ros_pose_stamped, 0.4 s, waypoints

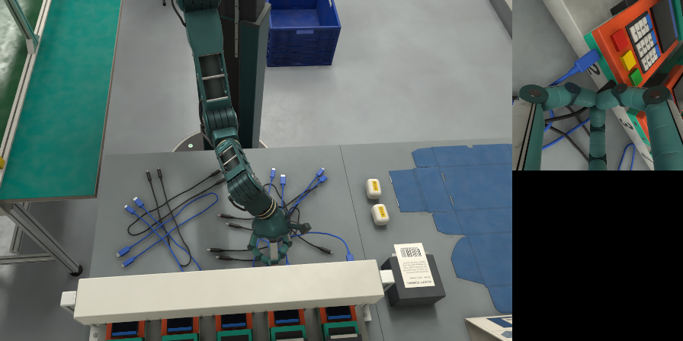R 527 383 51, 56 29 -77, 74 -60 31, 1, tips 0 -10 137, 5 3 135, -9 5 137. Base. Camera 887 429 1086, -50 -15 -85, -35 94 4
pose: {position: {x: 0.5266, y: 0.3835, z: 0.0506}, orientation: {x: 0.829, y: 0.447, z: 0.336, w: 0.007}}
gripper: {position: 0.0008}
thumb: {thumb_x: 0.0000, thumb_y: -0.0095, thumb_z: 0.1372}
index: {index_x: 0.0050, index_y: 0.0029, index_z: 0.1348}
middle: {middle_x: -0.0093, middle_y: 0.0054, middle_z: 0.1371}
base: {forward: 0.0000, left: 0.0000, turn_left: 0.000}

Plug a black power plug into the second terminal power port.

pose: {position: {x: 0.5145, y: 0.3778, z: 0.0645}, orientation: {x: 0.829, y: 0.448, z: 0.335, w: 0.007}}
gripper: {position: 0.0284}
thumb: {thumb_x: 0.0000, thumb_y: -0.0231, thumb_z: 0.1363}
index: {index_x: 0.0186, index_y: 0.0112, index_z: 0.1368}
middle: {middle_x: -0.0196, middle_y: 0.0116, middle_z: 0.1369}
base: {forward: 0.0001, left: 0.0000, turn_left: 0.000}
